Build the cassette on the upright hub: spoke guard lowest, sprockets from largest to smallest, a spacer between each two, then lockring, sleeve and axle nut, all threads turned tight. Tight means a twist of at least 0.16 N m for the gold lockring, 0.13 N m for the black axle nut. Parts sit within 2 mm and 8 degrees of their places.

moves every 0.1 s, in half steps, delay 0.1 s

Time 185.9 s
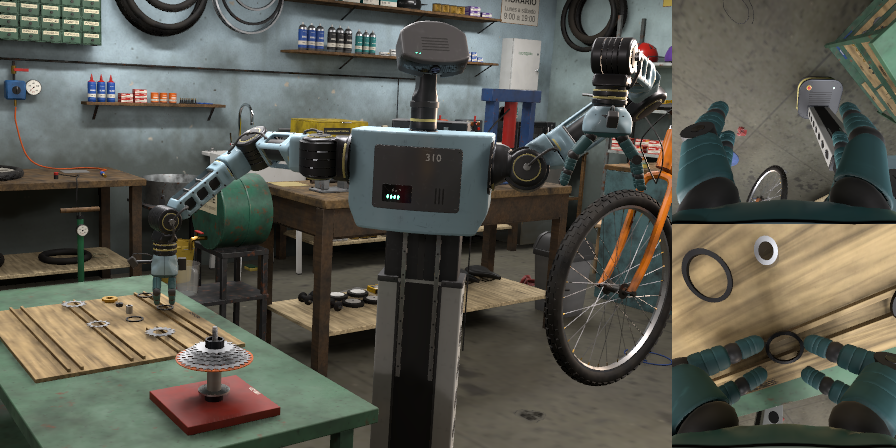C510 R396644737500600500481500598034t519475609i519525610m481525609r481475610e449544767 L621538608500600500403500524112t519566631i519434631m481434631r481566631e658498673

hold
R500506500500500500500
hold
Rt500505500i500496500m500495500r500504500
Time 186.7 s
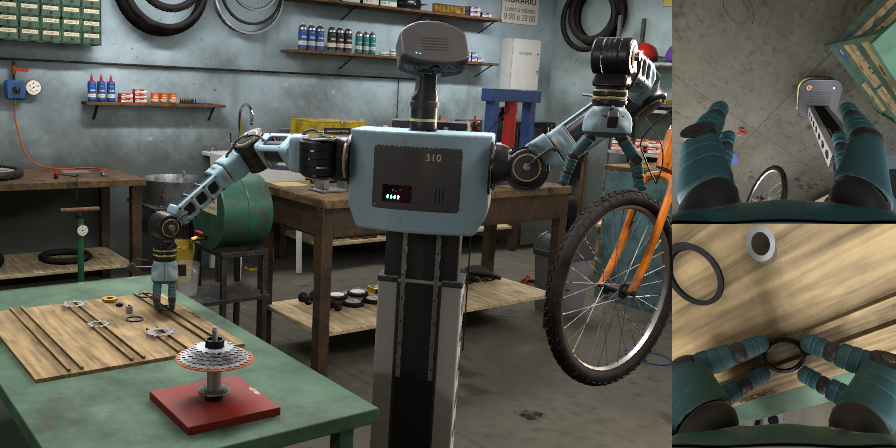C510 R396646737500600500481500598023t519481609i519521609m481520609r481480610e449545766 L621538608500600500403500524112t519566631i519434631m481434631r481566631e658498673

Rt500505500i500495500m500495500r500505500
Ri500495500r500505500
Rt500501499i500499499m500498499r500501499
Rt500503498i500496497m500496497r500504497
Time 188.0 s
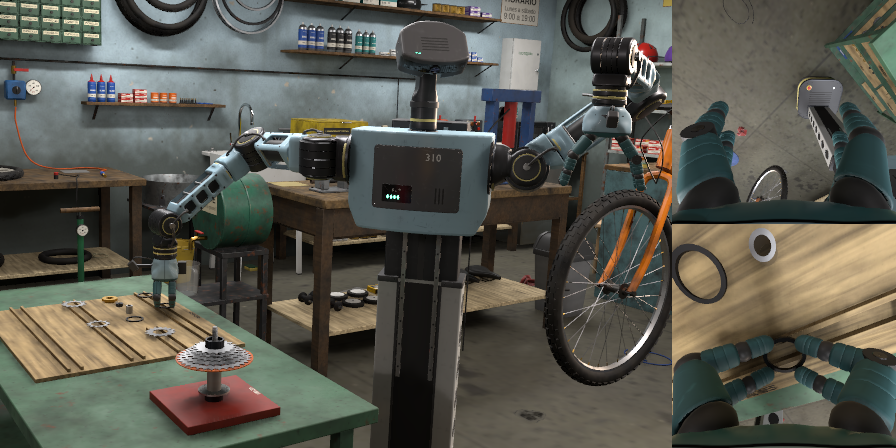C510 R396644737500600500481500598017t519484609i519517609m481518610r481482610e449543767 L621538608500600500403500524112t519566631i519434631m481434631r481566631e658498673

R502472499
R500478500
hold
hold
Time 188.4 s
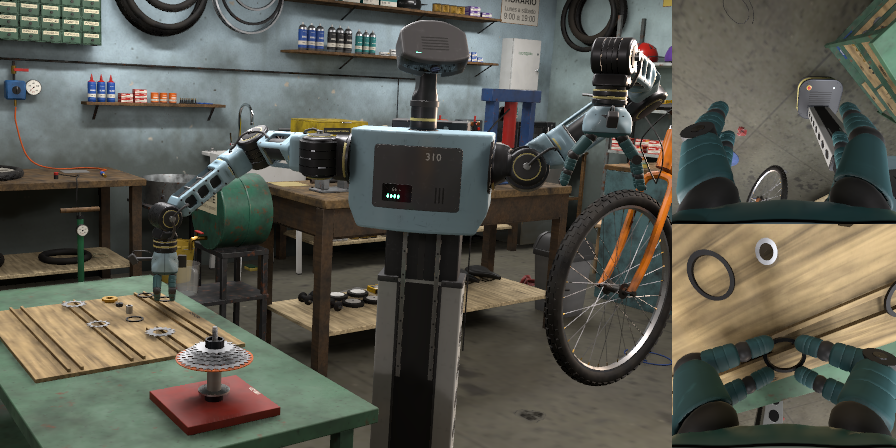C510 R396640737500600500481500598017t519484609i519517609m481518610r481482610e451542768 L621538608500600500403500524112t519566631i519434631m481434631r481566631e658498673

hold
hold
R509494483
R515488463
R524480439501500497500
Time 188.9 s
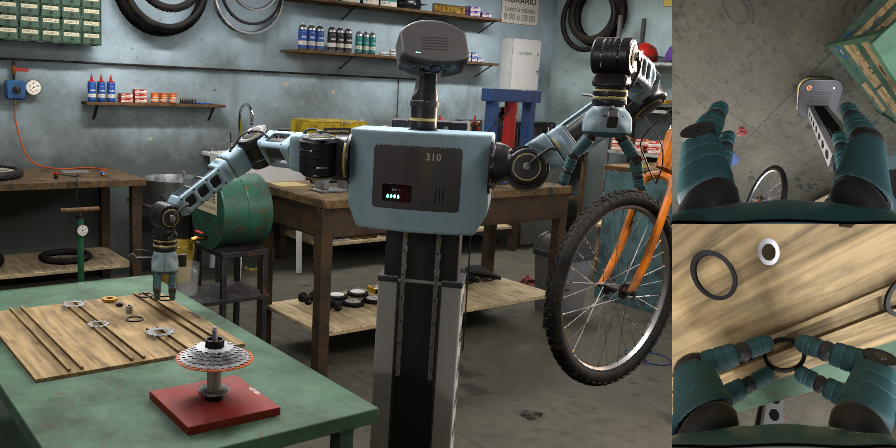C510 R397640735500600500481500598017t519484609i519517609m481518610r481482610e451542768 L621538608500600500403500524112t519566631i519434631m481434631r481566631e658498673

R530476422
R537470401e482492485
R543466388e477496481
R547462379501500497500e471502475
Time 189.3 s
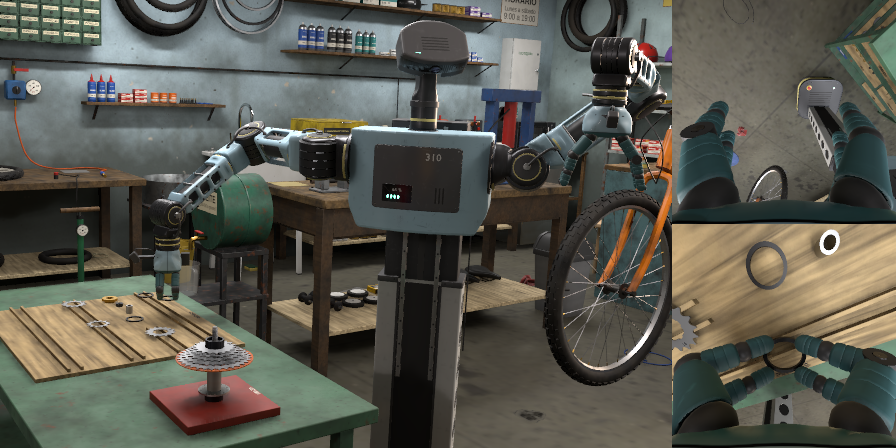C510 R402635720501600501481500598017t519484609i519517609m481518610r481482610e448540765 L621538608500600500403500524112t519566631i519434631m481434631r481566631e658499673

R547460376
R548460374
R548460374
R548462374500500496500
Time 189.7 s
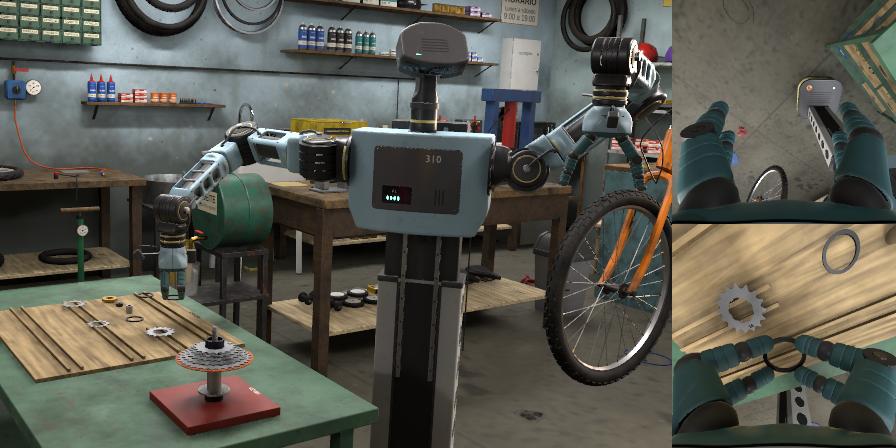C510 R410628699502600501482499598017t519484609i519517609m481518610r481482610e441540759 L621538608500600500403500524112t519566631i519434631m481434631r481566631e658499673

R546462375e448514436
R546462375e446516429
R546460375e450516420
R547460376499500498500e452512412
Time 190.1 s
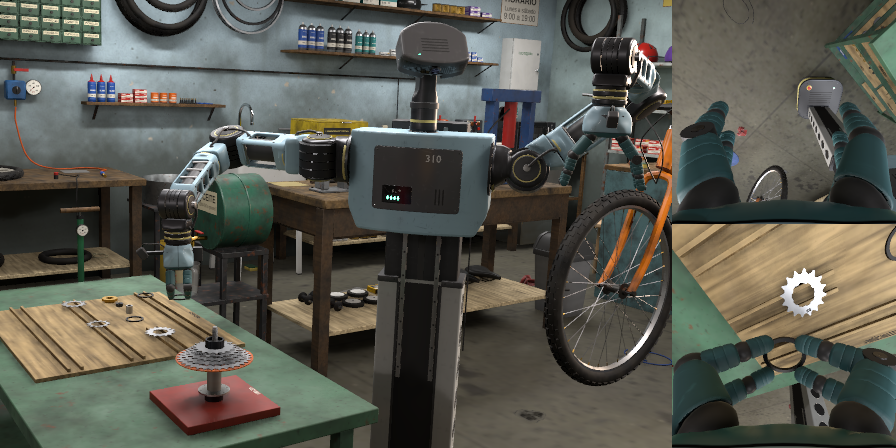C510 R417622677503600502482499598017t519484609i519517609m481518610r481482610e432542747 L621538608500600500403500524112t519566631i519434631m481434631r481566631e658499673

R549460375e456510403
R549460375498500497500
R549460375
R547460376500500496500
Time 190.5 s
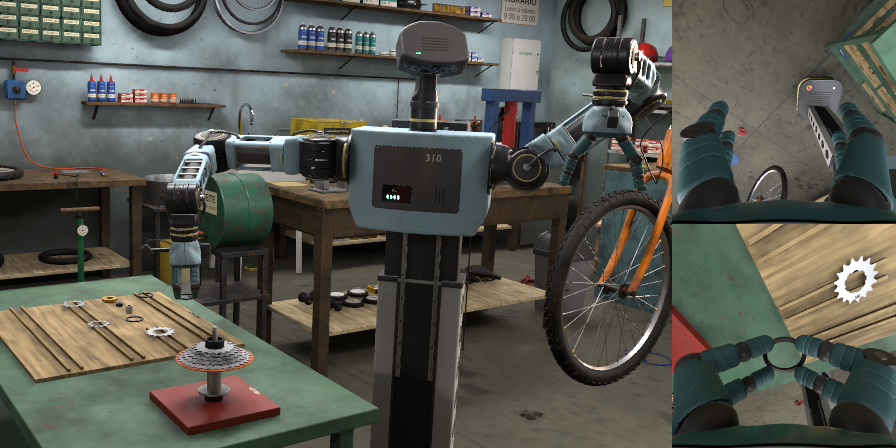C510 R425616656505600501482499598017t519484609i519517609m481518610r481482610e425543730 L621538608500600500403500524112t519566631i519434631m481434631r481566631e658498673

R547460376
R547460376
R549462375499500498500
R548466374
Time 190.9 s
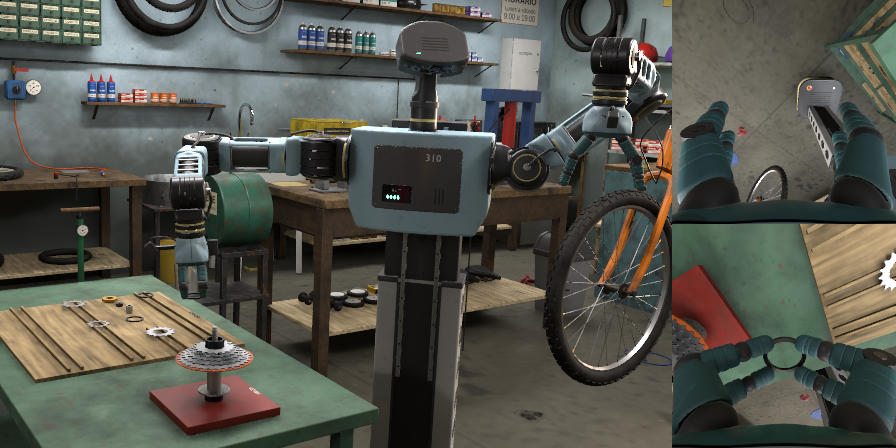C510 R433609635506600502482499598017t519484609i519517609m481518610r481482610e423543709 L621538608500600500403500524112t519566631i519434631m481434631r481566631e658498673

R548472374499500498500e519492372
R548480374e531492372
R547486379e541494378
R544494390497500499500e544498390
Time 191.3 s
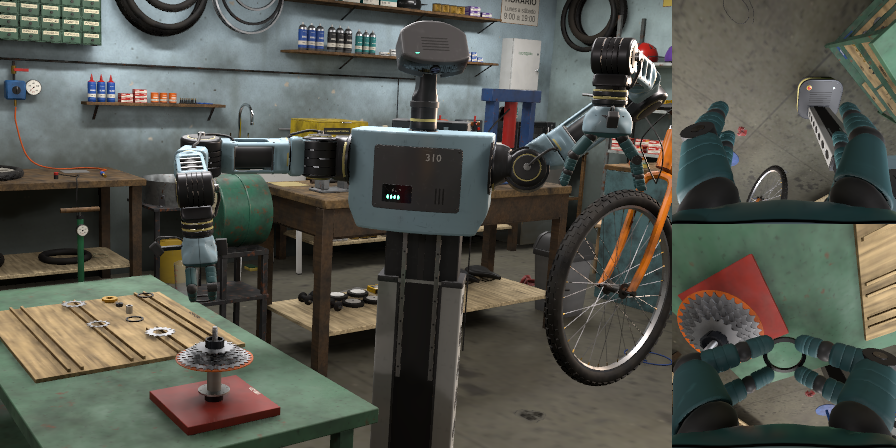C510 R441606614508600503482499598017t519484609i519517609m481518610r481482610e427542688 L621538608500600500403500524112t519566631i519434631m481434631r481566631e658498673

R539498402t500502500m500494496
R531506419497500499500
R525518432
R518534452
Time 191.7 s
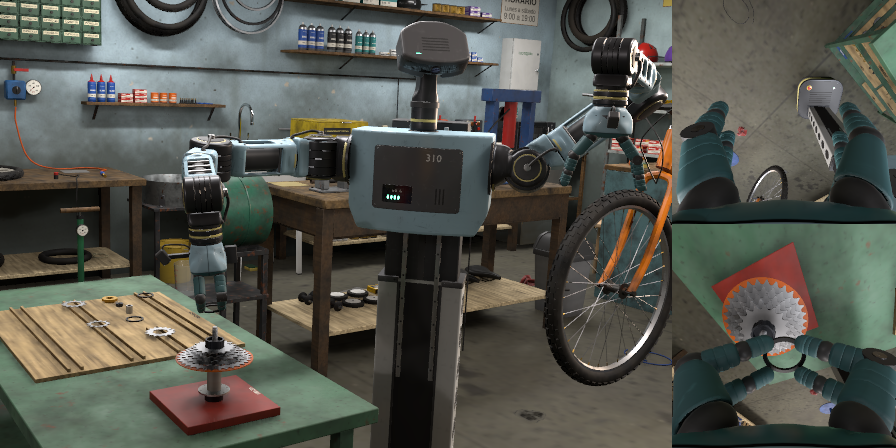C510 R447606598508600503482499598017t519483610i519517609m481518609r481482610e435543673 L621538608500600500403500524112t519566631i519434631m481434631r481566631e658499673

R511548468497500499500
R504550484
R500546496
R498530501
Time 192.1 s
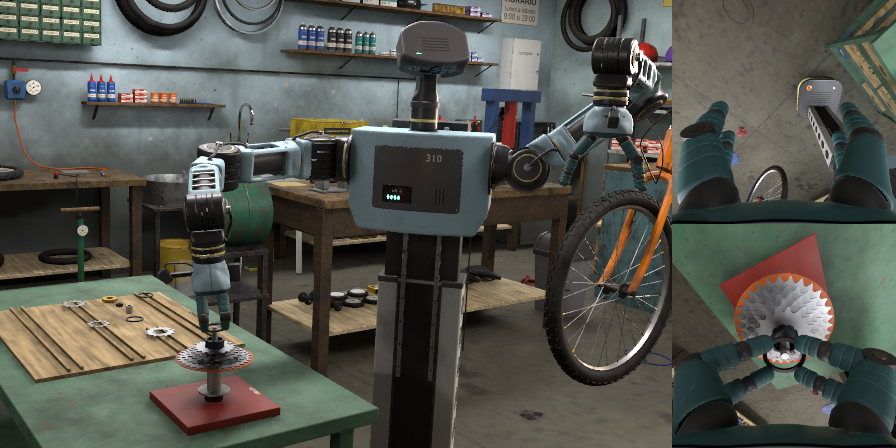C510 R448615594509600502482499598017t519483610i519517609m481518609r481482610e439546668 L621538608500600500403500524112t519566631i519434631m481434631r481566631e658499673

hold
hold
hold
hold
hold
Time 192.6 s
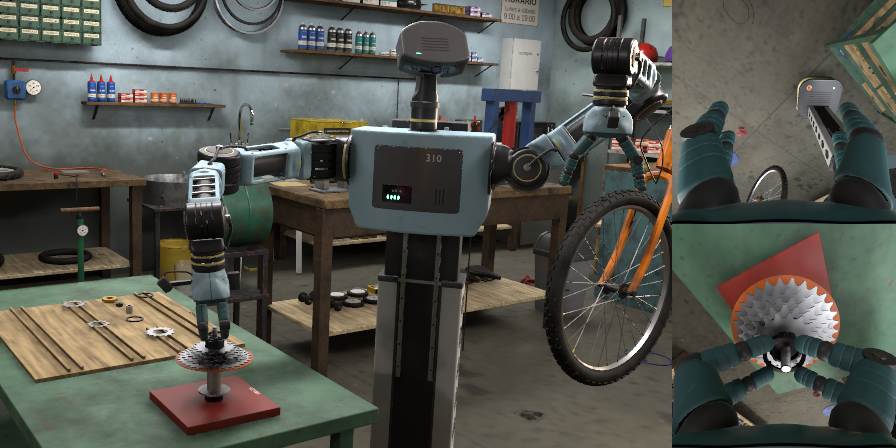C510 R448616594509600502482500598017t519483610i519517609m481518609r481482610e439547668 L621538608500600500403500524112t519566631i519434631m481434631r481566631e658499673

Rt500503498i500496498r500506496
hold
R499500503
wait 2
R499502505498500501500
R499506505497500502500
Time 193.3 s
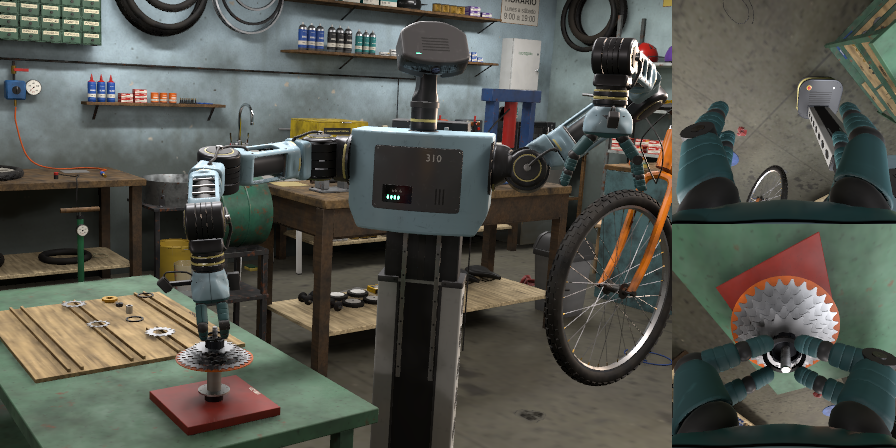C510 R448616594509600502482500598017t519484610i519517609m481518609r481482610e438547669 L621538608500600500403500524112t519566631i519434631m481434631r481566631e658499673

R499508505
R500506504
R502504503498500501500
R505502504
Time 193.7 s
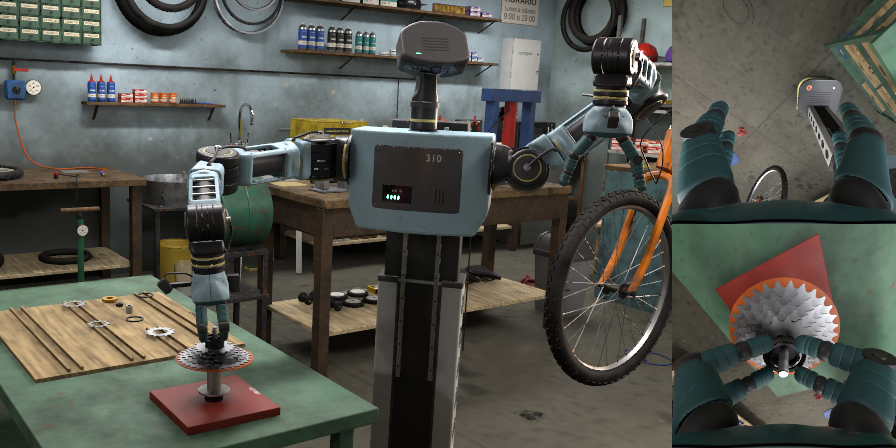C510 R448618594508600500482501598017t519484610i519517609m481518609r481482610e438548669 L621538608500600500403500524112t519566631i519434631m481434631r481566631e658499673

R505502504499500505500
R504500502498500508500
R502502503497500511500
R499502503498500513500
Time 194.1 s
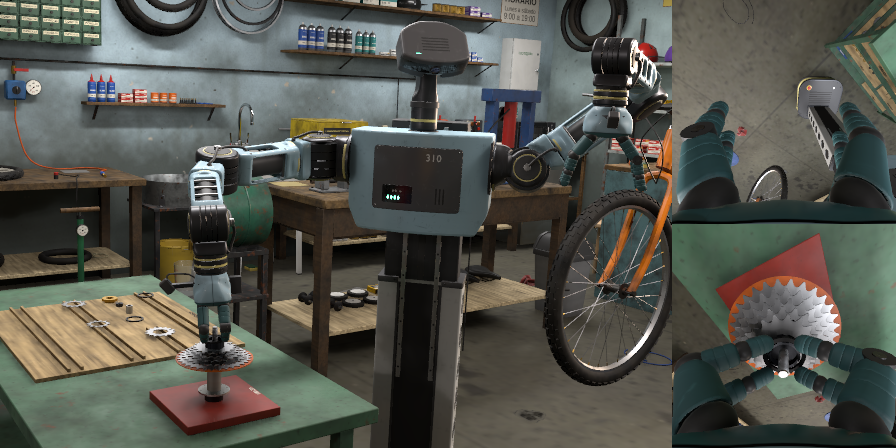C510 R448618594505600499482502598017t519483610i519517609m481518609r481482609e438547670 L621538608500600500403500524112t519566631i519434631m481434631r481566631e658499673

R499502503
hold
hold
hold
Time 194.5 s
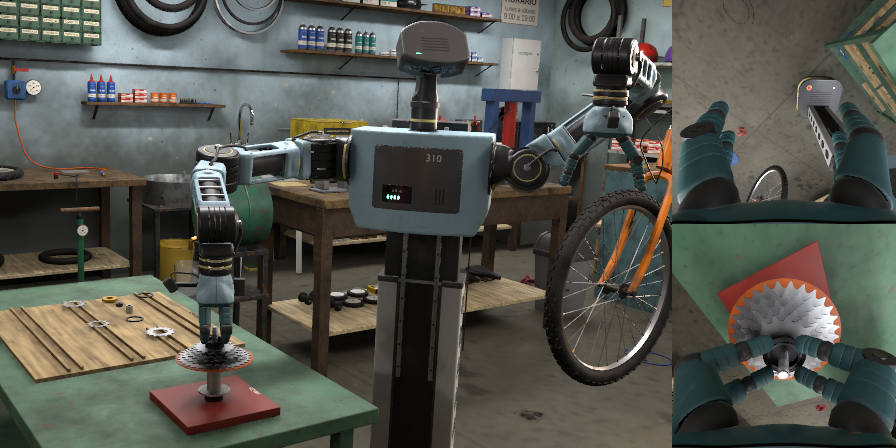C510 R448619594500600499482501598017t519483610i519517609m481518609r481482609e438547669 L621538608500600500403500524112t519566631i519434631m481434631r481566631e658499673

R499508503
R499514503i500497498m500496498r500505497
R499514503t500501499i500499499m500499499r500502499
Rt500499500i500501500m500501500r500499500
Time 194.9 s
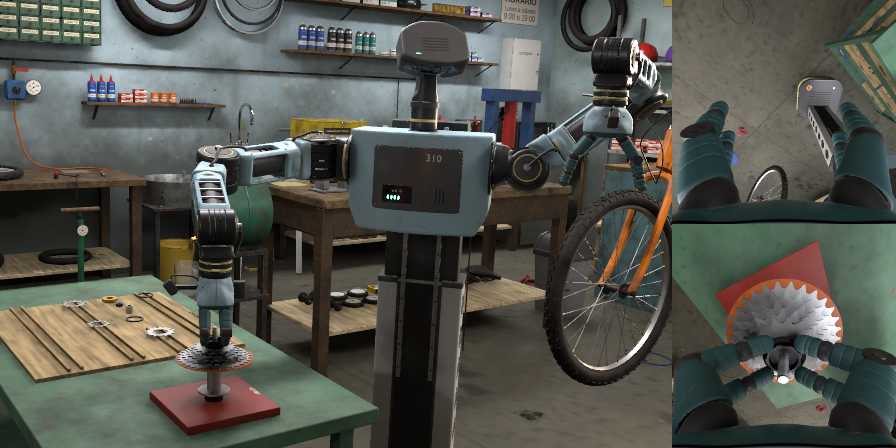C510 R448620594500600499482501598017t519484610i519517609m481518609r481482609e438548669 L621538608500600500403500524112t519566631i519434631m481434631r481566631e658499673

Rt500496500i500503500m500503500r500496500
Rt500494500i500506500m500506500r500494500
Rt500494500m500504500r500496500
R501500502t500497500
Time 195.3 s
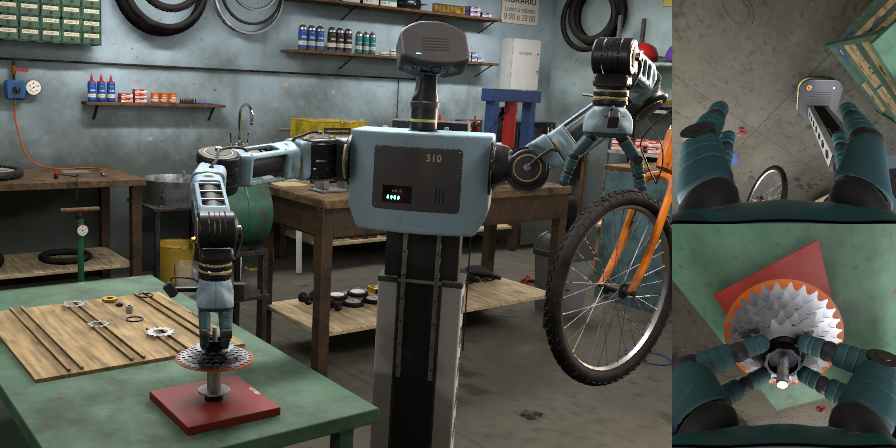C510 R448621594500600499482501598027t519478610i519522609m481523609r481477610e438548669 L621538608500600500403500524112t519566631i519434631m481434631r481566631e658499673

hold
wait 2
R499480503
R499460503t500496502i500504502m500504502r500496502
R499436503500496500500t500489508i500511508m500511508r500489508
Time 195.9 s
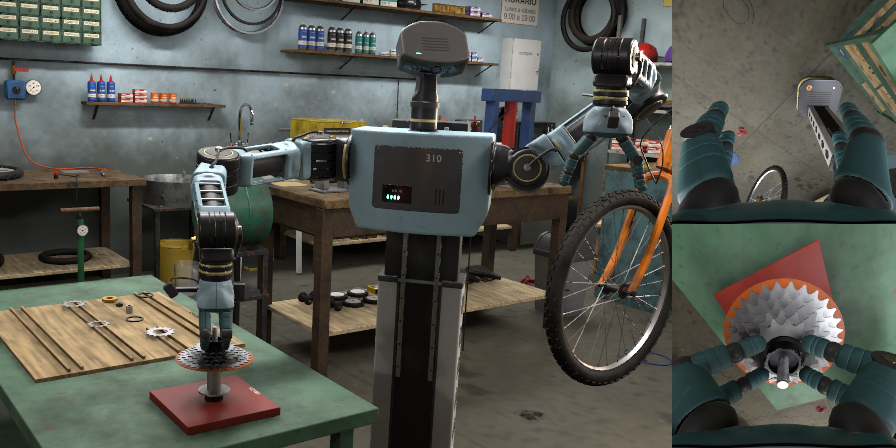C510 R448620594500600499482501598030t519477610i519523609m481523610r481477610e438547670 L621538608500600500403500524112t519566631i519434631m481434631r481566631e658499673

R500424504500494500500r500489507
R496422509500494500500m500508505
R492428518500494500500
R486444532502494499500t500499500
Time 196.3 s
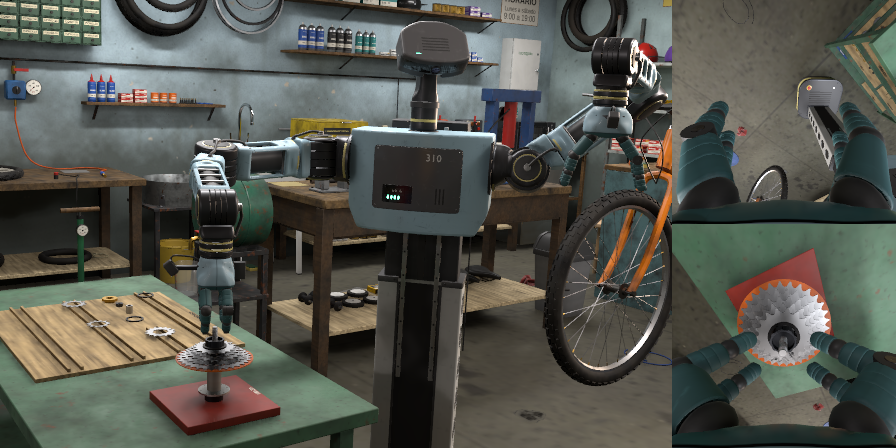C510 R448608595500600498479502598050t519466617i519533617m481533617r481466617e436542672 L621538608500600500403500524112t519566631i519434631m481434631r481566631e658499673

R478458546502492499500
R473474560502492499500
R465488574502492499500
R456498591502490499500
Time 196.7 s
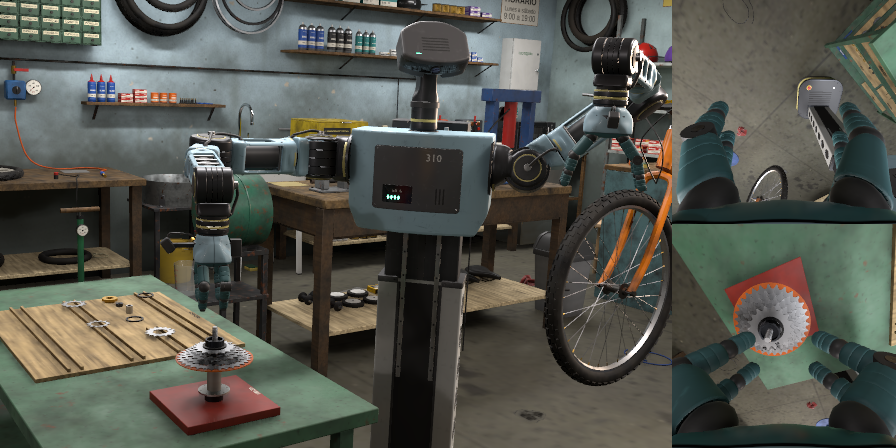C510 R444601602500600499475501597052t519466617i519534617m481534617r481466617e430541680 L621538608500600500403500524112t519566631i519434631m481434631r481566631e658499673

R448502605502488499500
R444510617503488501500
R443518623503488501500
R444532622503488501500
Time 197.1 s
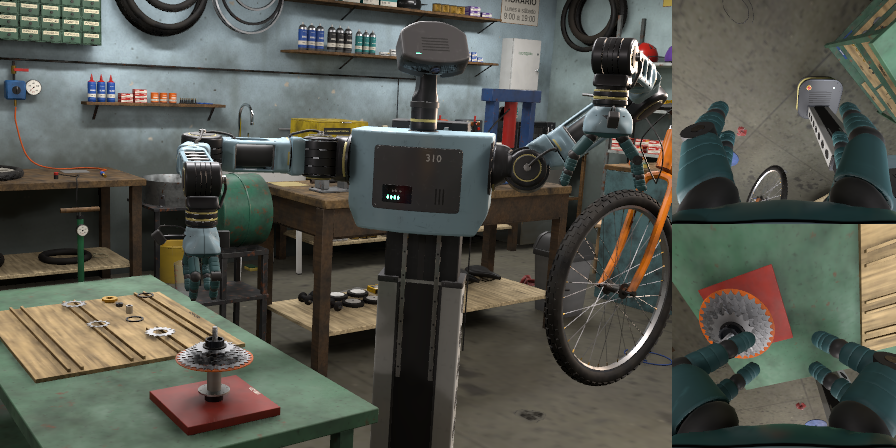C510 R436602619500600499469501595052t519466617i519534617m481534617r481466617e424542698 L621538608500600500403500524112t519566631i519434631m481434631r481566631e658499673

R445542619502486499500
R446550616502486499500
R446552616502486499500
R446552616502488499500
